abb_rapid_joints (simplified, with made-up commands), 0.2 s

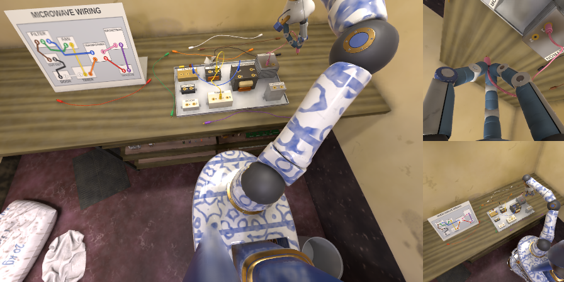R joints -129 -45 -110 67 -63 104 2, 533 -236 1059, -12 -38 -92, 99 5 -15, 2, tips 0 -18 146, 5 -1 148, -4 -2 148. Torso joints 454. Base. Head -7 66. Camera -1 143 1455, 41 -5 -91, -12 -99 0
MoveAbsJ [-129.4,-44.9,-110.1,66.9,-63.1,103.6,1.6], v10, fine, tool0;
g_MoveTo 2.1;
Set_thumb [0.0,-17.7,145.8];
Set_index [4.5,-1.3,147.8];
Set_middle [-4.2,-1.9,147.6];
Set_torso [454.3];
Set_base [0.0,0.0,0.0];
Set_head [-6.9,65.9];

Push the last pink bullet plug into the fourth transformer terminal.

MoveAbsJ [-130.4,-42.3,-107.5,69.7,-56.9,100.8,20.9], v300, fine, tool0;
g_MoveTo 15.0;
Set_thumb [0.0,-6.8,140.8];
Set_index [-17.3,-10.4,134.0];
Set_middle [17.1,-9.5,133.5];
Set_base [-0.1,-0.2,0.0];
